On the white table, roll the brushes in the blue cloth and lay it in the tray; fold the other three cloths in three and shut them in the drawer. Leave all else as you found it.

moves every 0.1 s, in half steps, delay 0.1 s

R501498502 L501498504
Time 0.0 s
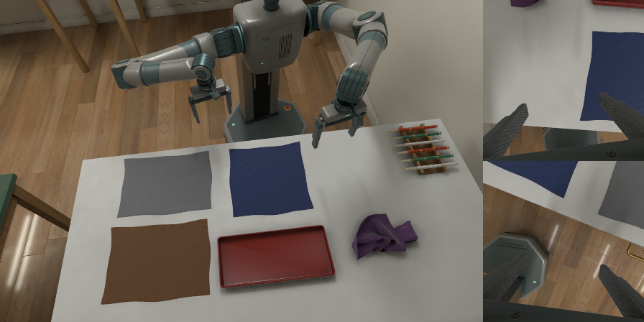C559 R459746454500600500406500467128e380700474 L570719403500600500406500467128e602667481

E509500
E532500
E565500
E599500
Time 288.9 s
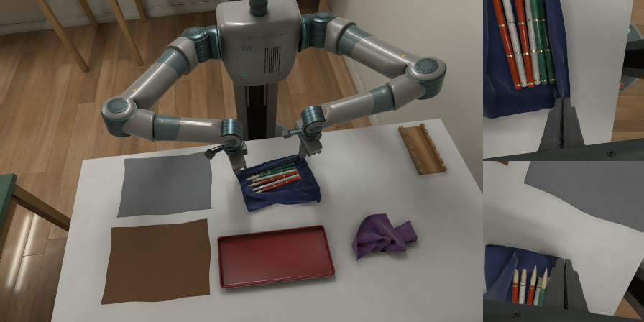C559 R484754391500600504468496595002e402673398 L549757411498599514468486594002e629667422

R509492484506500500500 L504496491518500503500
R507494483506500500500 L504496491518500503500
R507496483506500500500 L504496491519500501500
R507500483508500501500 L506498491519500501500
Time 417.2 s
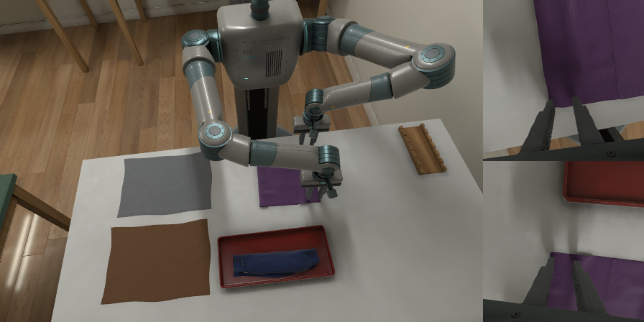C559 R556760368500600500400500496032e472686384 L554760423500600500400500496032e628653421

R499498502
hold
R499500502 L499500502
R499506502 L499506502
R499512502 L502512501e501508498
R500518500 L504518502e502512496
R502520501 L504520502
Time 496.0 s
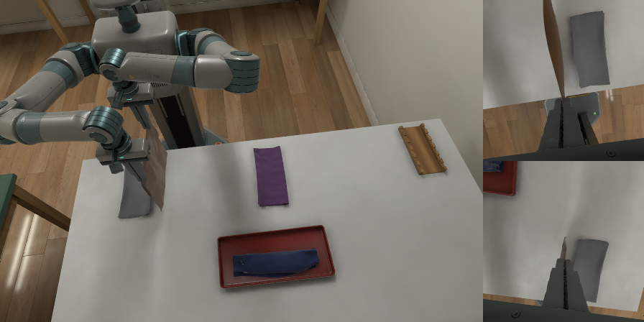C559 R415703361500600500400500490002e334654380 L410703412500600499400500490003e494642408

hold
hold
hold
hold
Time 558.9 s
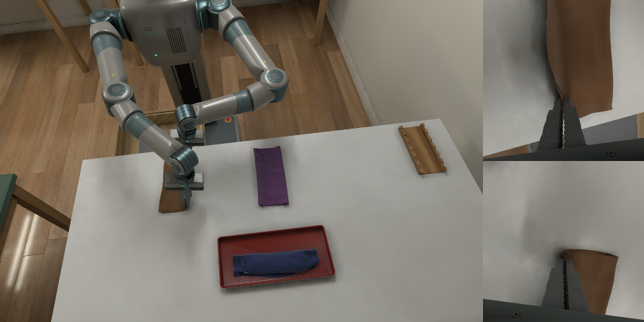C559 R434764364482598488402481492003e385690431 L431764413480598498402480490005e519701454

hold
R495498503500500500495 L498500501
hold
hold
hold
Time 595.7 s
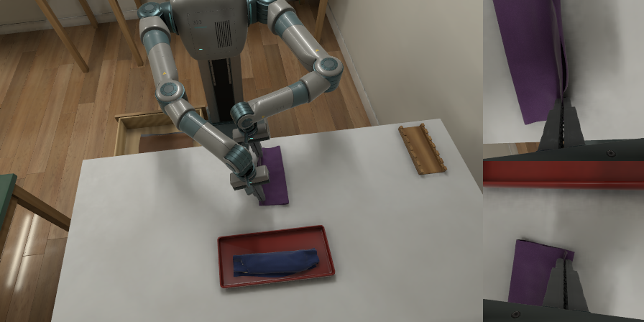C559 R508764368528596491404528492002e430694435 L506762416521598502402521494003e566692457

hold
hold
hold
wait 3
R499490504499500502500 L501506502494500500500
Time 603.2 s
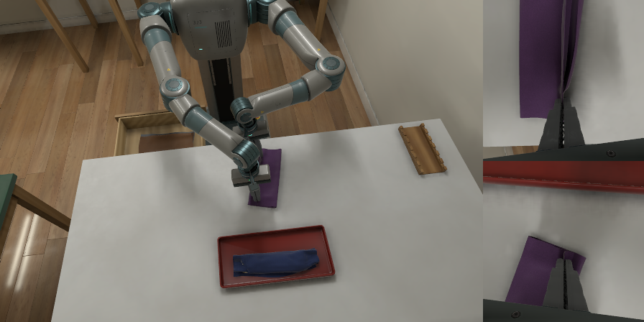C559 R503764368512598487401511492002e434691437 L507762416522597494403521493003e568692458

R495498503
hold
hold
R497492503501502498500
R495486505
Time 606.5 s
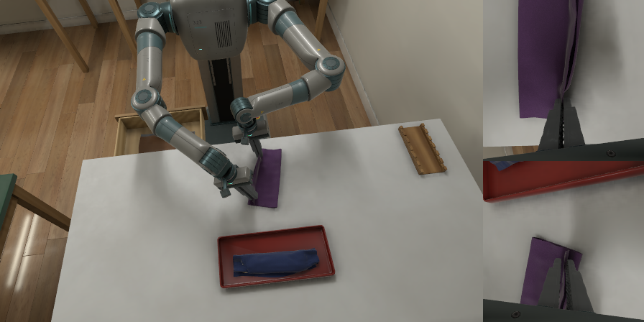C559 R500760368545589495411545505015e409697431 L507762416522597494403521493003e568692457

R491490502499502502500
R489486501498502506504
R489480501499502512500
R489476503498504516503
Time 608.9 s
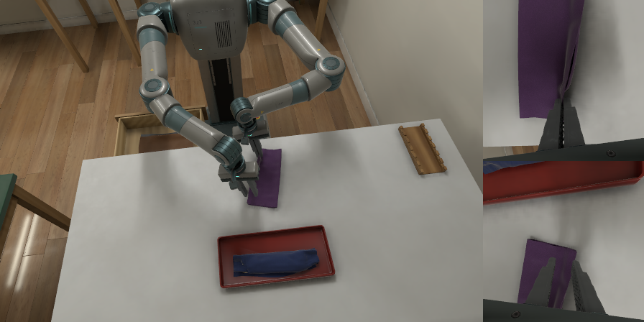C559 R498753368524597491404525509029e419687433 L507762416522597494403521493003e568692457

R491528512509508496500
R491532512509508496500
R492532508
R494530507
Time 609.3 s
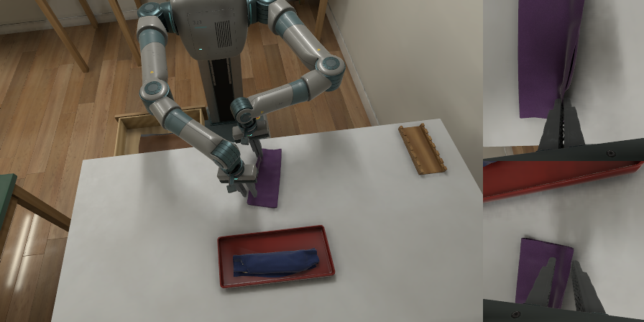C559 R497758369525597495404526514029e418690432 L507762416522597494403521493003e568692457

R497528505502502499500
R497526503
R498522501
R499518502
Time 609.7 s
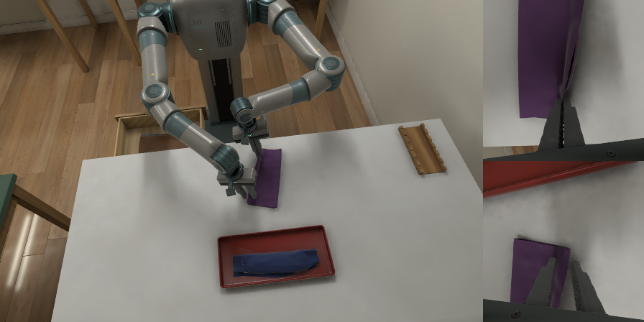C559 R496763370526597496405526515029e418693433 L507762416522597494403521493003e568692457

hold
hold
hold
hold
R501502502500500500495
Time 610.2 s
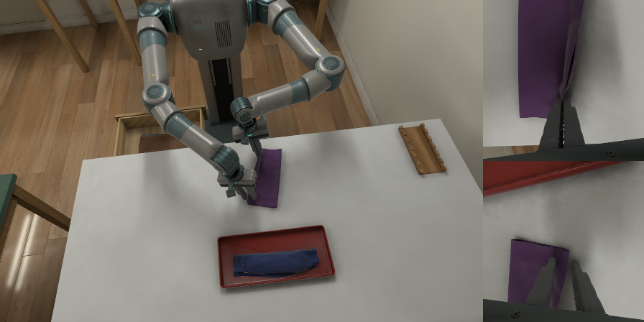C559 R496764369526597496405526515028e419694433 L507762416522597494403521493003e568692457

hold
R503502503500500500494
R506502502
R506500502500500500497
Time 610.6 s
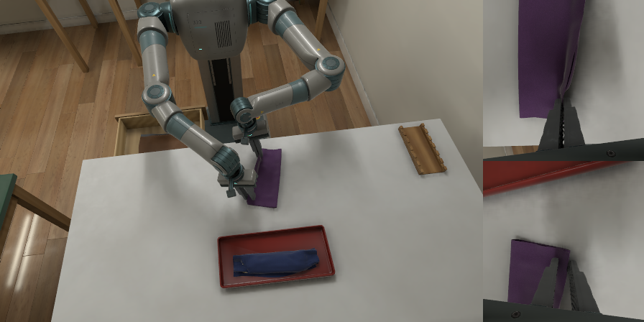C559 R497764369525597496405526515020e420694433 L506762416522597494403521493003e568692457

hold
R506500502
hold
hold
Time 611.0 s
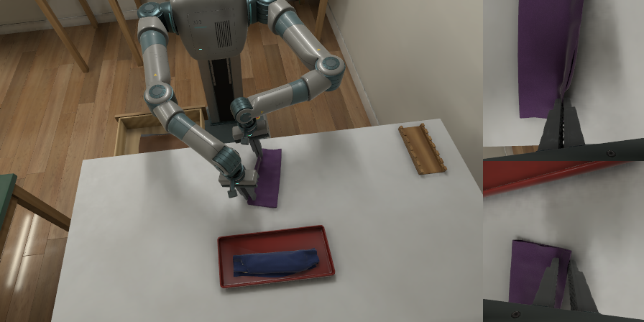C559 R498764369525597496404525515017e421694433 L506762416522597494403521493003e568692457

hold
R499500502499500498497
hold
R501500502
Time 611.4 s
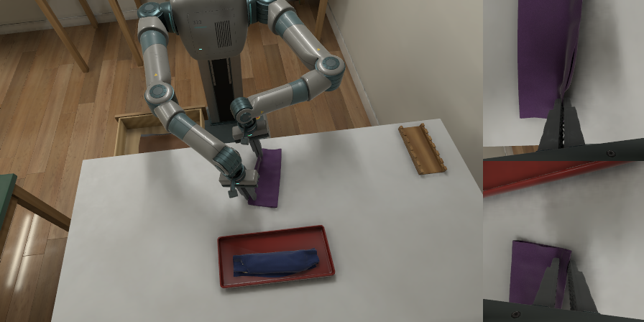C559 R498765369526597496405526515015e421694433 L507762416522597494403521493003e568692457

R499500502500500500500
hold
hold
hold
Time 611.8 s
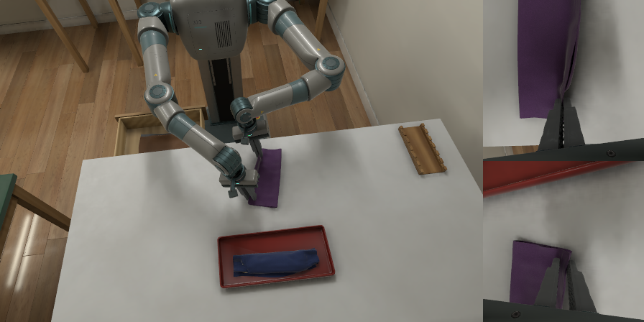C559 R498765369525597496405526515015e421694433 L507762416522597494403521493003e568692457

R499500504500500500497
R501498502
hold
hold
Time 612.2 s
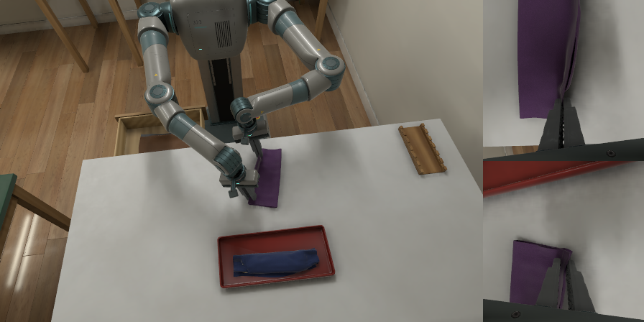C559 R498764369525597496405526515012e422694433 L507762416522597494403521493003e568692457

R499500504500500500497
R499500502500500500497
R501500502500500500497
hold
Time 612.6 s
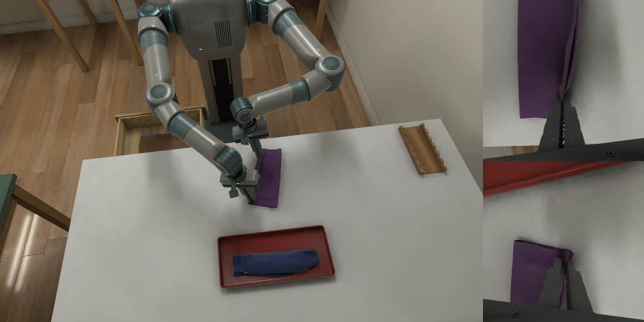C559 R499764369525597496405526515006e422694433 L507762416522597494403521493003e568692457

R501500502
R501500502
R503500503
hold
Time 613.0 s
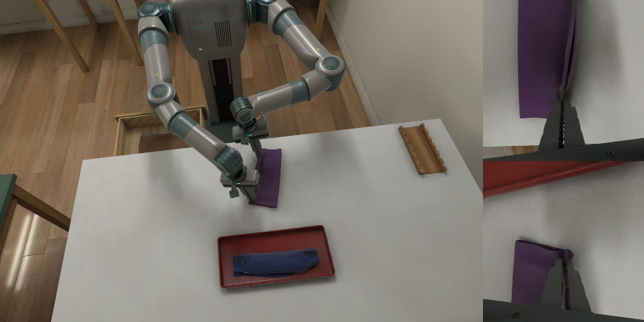C559 R499764369525597496405526515006e423694433 L507762416522597494403521493003e568692457

hold
R499500502500500500490
hold
R499502502
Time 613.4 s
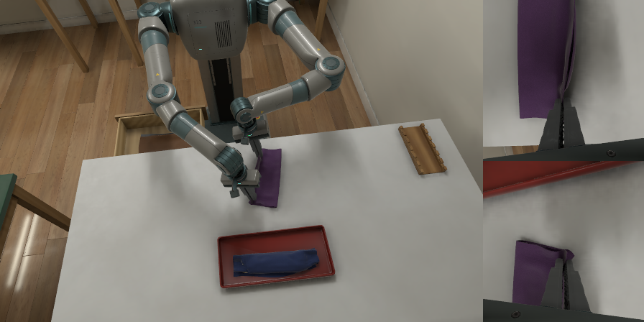C559 R499764369526597496405526515004e423694434 L507762416522597494403521493003e568692457

hold
hold
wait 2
R498496501498500501500 L499498502500504500500e500494500
R498488501 L501490502502506499500
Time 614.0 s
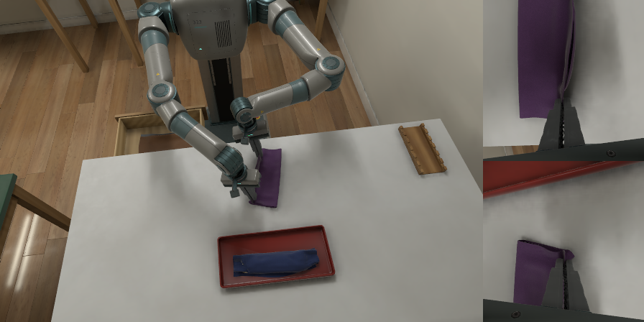C559 R500764369526597496405526515003e423694434 L507762416522597494403521493003e568692457

R499476502495498503500 L501480502502510499500
R499468502 L501472502505512497500
R501460504495498505500 L501464502505514497500
R501454504 L501460504505514497500
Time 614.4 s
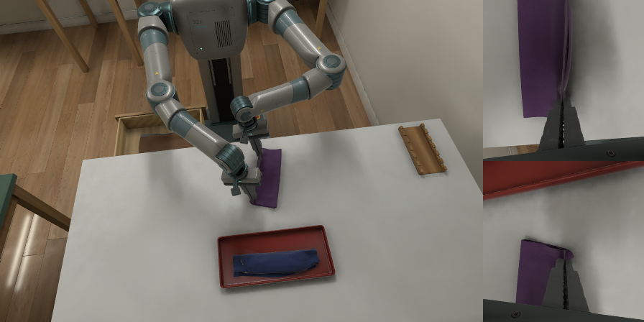C559 R500760369524597494404525514003e423690433 L507759416522597495402522499003e568689457

R503452505498500506500 L503458505504514499500
R505450505 L505454503504514501500
R509448506501500504500 L509450504504516501500
R508446508 L511446507503514503500
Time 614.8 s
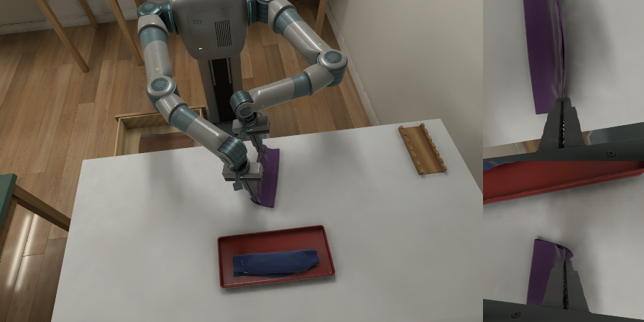C559 R501752369522597494403522514003e425686434 L508752416522598495403522508003e569685458

R508444508499500504500 L509444506503512503500
R506442510499500504500 L506444508503510505500
R501444513500500506500 L501444511503506505500e512468509
R494444515 L496444514503504505500e510452511
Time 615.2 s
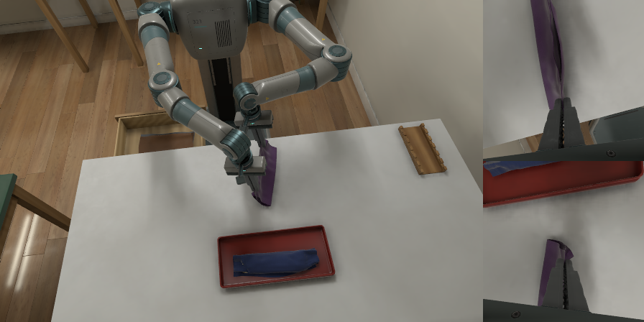C559 R502744370519598494403520514003e428680435 L509744417519598495403519514003e572680460

R489444518502500507500 L492444516502502507500e504442509
R486444521502500507500 L489444520e504448509
R486450521500500506500 L486450521500500506500
R488460522500500506500 L489460520500500506500
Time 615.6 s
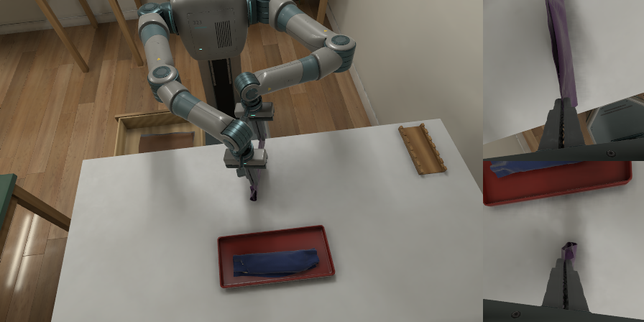C559 R501735373516599494402516514003e429675436 L508735420516599496402516515003e573672461

R490474514 L493474513501500504500
hold
R497494505
hold
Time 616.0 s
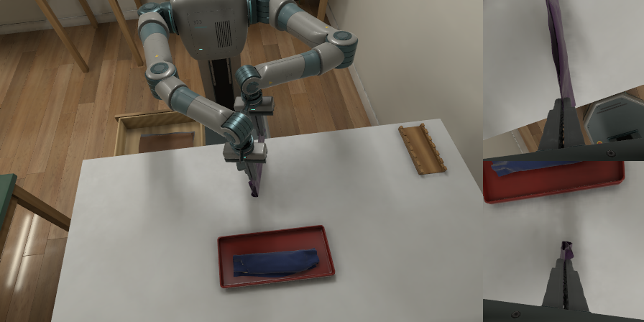C559 R500732374514599494402514514003e428673436 L508732421514599496402514515003e574670462

L497496503
hold
hold
hold
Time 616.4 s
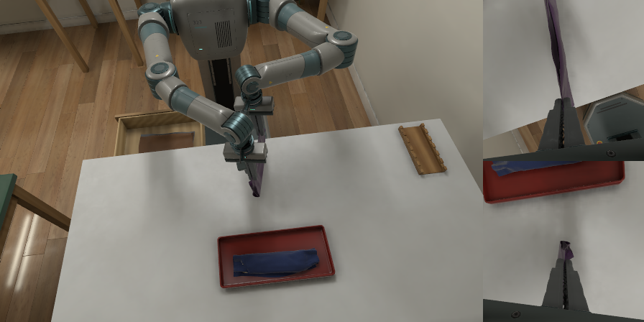C559 R500732374514599494402514514003e428673436 L508732421514599496402514515003e574670462

R495498503 L498498501
hold
hold
hold
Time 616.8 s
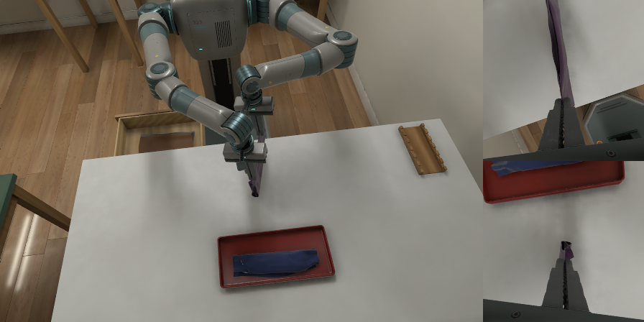C559 R500732374514599494402514514003e428673436 L508732421514599496402514515003e574670462

hold
hold
hold
hold
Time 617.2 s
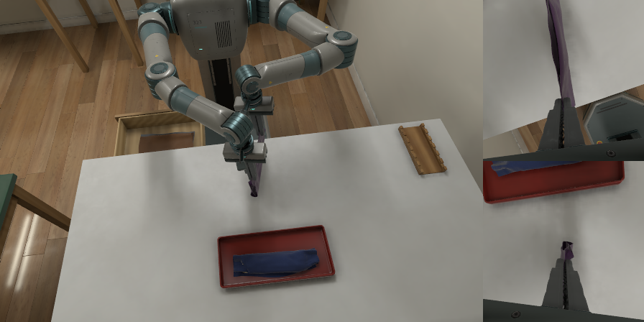C559 R500732374514599494402514514003e428673436 L508732421514599496402514515003e574670462

hold
hold
hold
hold
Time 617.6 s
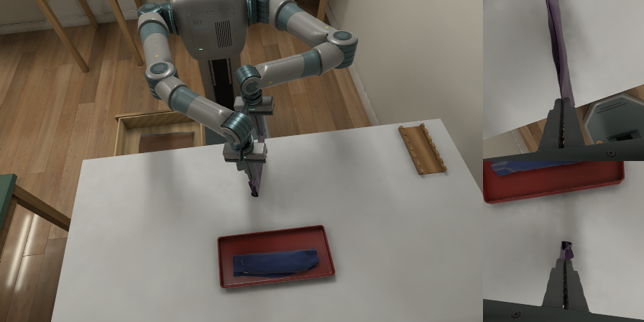C559 R500732374514599494402514514003e428673436 L508732421514599496402514515003e574670462

hold
R480498511500506500500 L488498507500504500500
R462498519502510501500 L478498513500510500500
R443496528502514501500 L468498520501514502500
R431496534504516501500 L460498527501518502500
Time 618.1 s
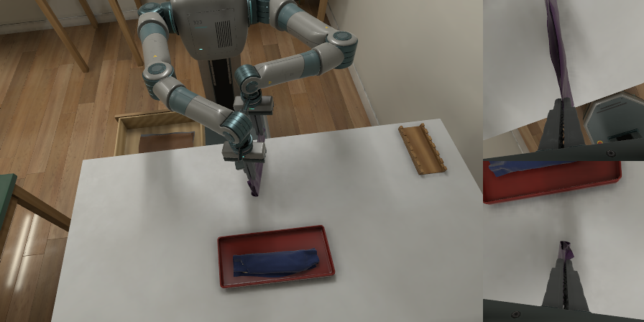C559 R497732375513599494403514517003e421673434 L506732422514599496403514517003e572670461

R422496537506520502500 L455498529503520503500
R416498542506522502500 L453498531503522503500
R410498544506524502500 L450498532503524503500
R407498546505524503500 L448498532501526502500
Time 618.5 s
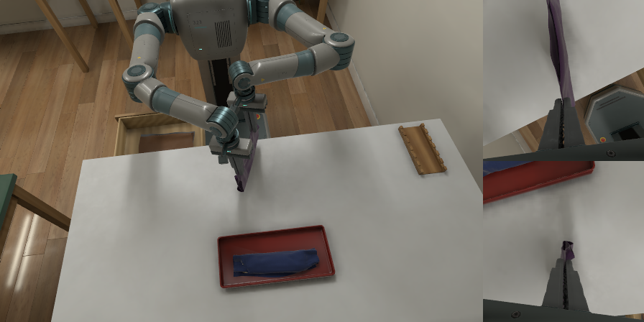C559 R485732381512599494405513528003e404672432 L499732426512599496405512528003e569671460

R405498545505526503500 L446498531501526502500
R407498546505526503500 L445498529501526502500
R407498546505526503500e409494509 L445498527503526503500
R407500546505526503500e410492513 L444500524503526503500
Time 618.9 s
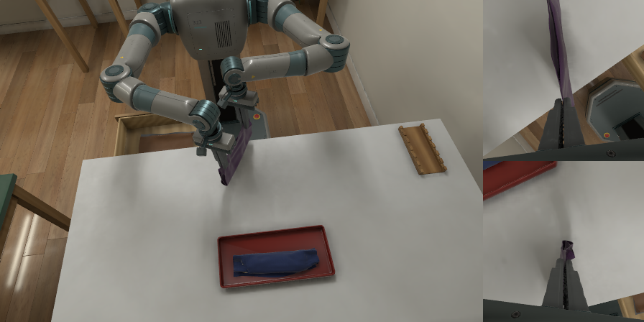C559 R471732388510599495410511541003e387670433 L491732431510599495410511542003e565671457

R405500547503526503500 L442500522503526503500
R402498549503528503500 L441500522501528502500e458502481
R398498550503528503500 L439498521501528502500e455496482
R396498549503530503500 L437498520501530502500
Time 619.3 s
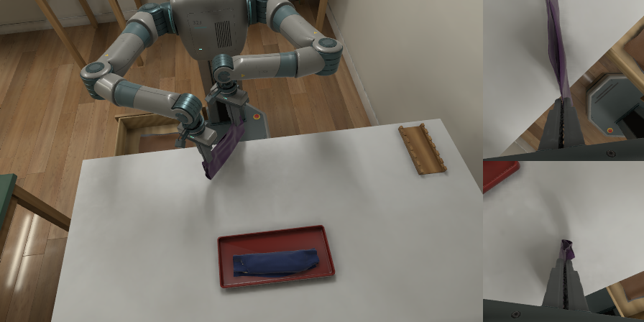C559 R456732395508600495417510554003e371669436 L482732434508600496417509555003e558671454

R395502551503530503500 L435500520501530502500
R395500551503530503500 L435500518503530505500
R397500551503530503500 L433502518503530505500
R397500551503530503500 L436502516501530502500
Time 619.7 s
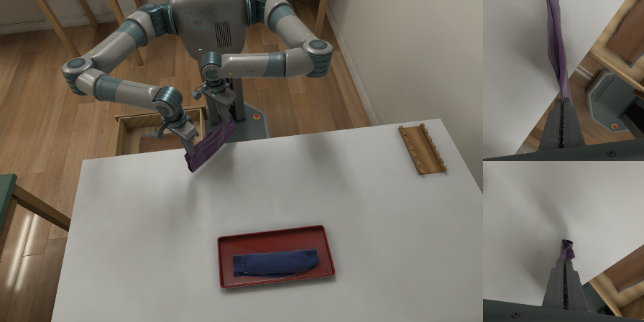C559 R439732402506600495427508567003e355669442 L471732437506600496427507568003e550671451

R401500553503530503500 L436502516501530502500
R404502551503530503500e417500546 L436500516499530502500
R409502548503530503500e421502547 L436502514499528502500
R413502547501528502500e425500550 L439502513499528502500
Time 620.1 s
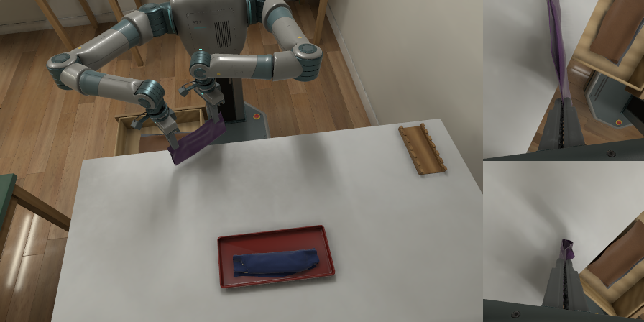C559 R423733410504600495439506579003e341669449 L461733439504600496439506579003e541672449

R415502548501526502500 L439504511499528502500
R417502546502526501500 L440502509499526502500
R417502546502526501500 L438502508499526502500
R417504548502528501500 L436504508500526500500
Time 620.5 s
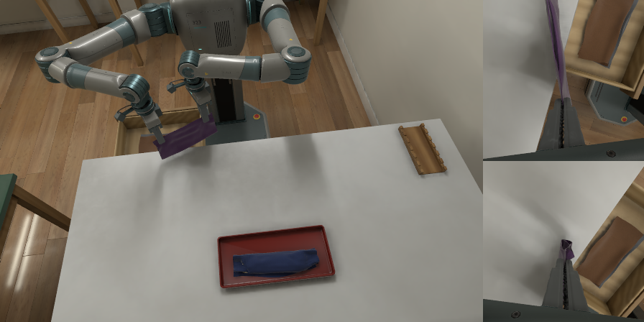C559 R409733417503600495451506587003e329670458 L451733440503600495451505587003e532672447

R416506550502528501500 L434506507500528500500
R418506551502528501500 L434506507500528500500
R421506549500526500500 L436508508499526502500
R424508546499524502500 L438508508499526502500
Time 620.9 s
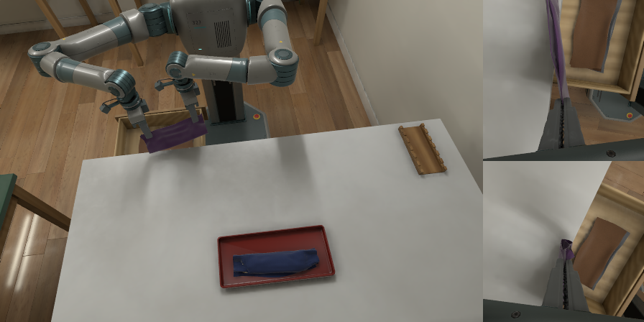C559 R395735425502600495465505594003e318673469 L440735441502600495465505594003e522674446

R429508543499524502500e448512565 L440510507499524502500
R433510540501522502500 L445510506500522500500
R440510538502520501500 L449512505498520499500
R448512534500518500500 L455512505498518499500
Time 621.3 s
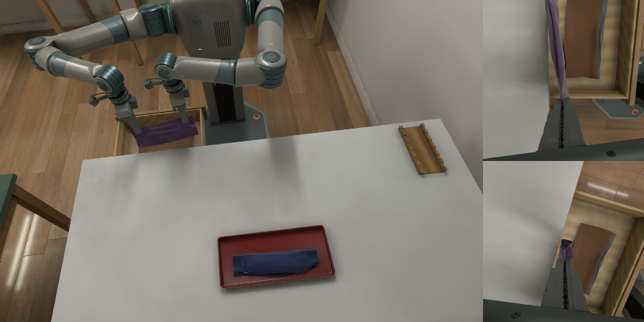C559 R384736431501600495477505597003e310675479 L430736442501600495478505597003e513675446

R457514528500514500500 L464514503498514501500
R467516522500512500500 L470516503499512502500
R477522517 L479522503499508502500
R482528512499506502500 L485530502
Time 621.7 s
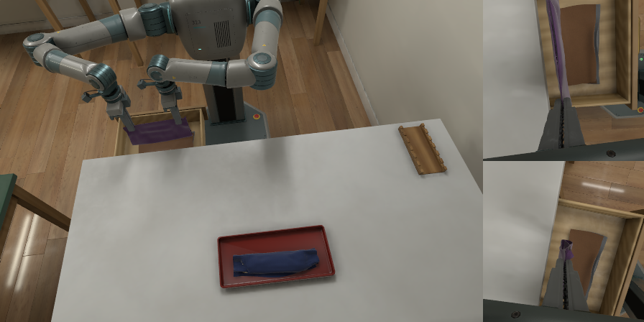C559 R376739435501600495485505599003e305677486 L424739442501600495485505599003e508677446

R487540509499506502500 L487540503498504499500
R489552510 L491550502498504499500e484524500
R492560508498504499500 L491560502498504499500
R492566508 L493566502
